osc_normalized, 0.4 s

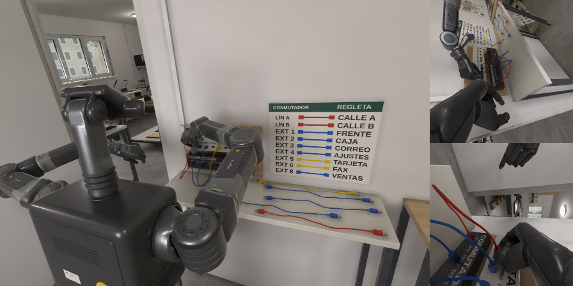R 644 133 1049, 70 8 -71, -8 100 4, 0, tips 19 37 123, 17 59 125, 7 45 63, -10 43 56, -22 42 50. L 456 334 1027, 61 22 -76, -34 94 0, 9, tips 15 -30 125, 15 -64 125, 6 -43 74, -10 -40 66, -21 -39 59. Base. Camera -257 -414 1456, 84 40 -36, 39 -92 -10

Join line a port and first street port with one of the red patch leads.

[-0.061, 0.031, 0.000, 0.000, 0.000, 0.000, 0.95, 0.003, -0.193, 0.093, -0.032, 0.213, 0.112, 0.000, 0.000, 0.000, 0.000, 0.000, 0.000, 0.000, 0.000, 0.000, 0.014, 0.000, -0.006, 0.000, 0.000, 0.000, 0.82, 0.000, 0.000, 0.000, 0.000, 0.000, 0.000, 0.000, 0.000, 0.000, 0.000, 0.000, 0.000, 0.000, 0.000, 0.000, 0.000, 0.000, 0.000]
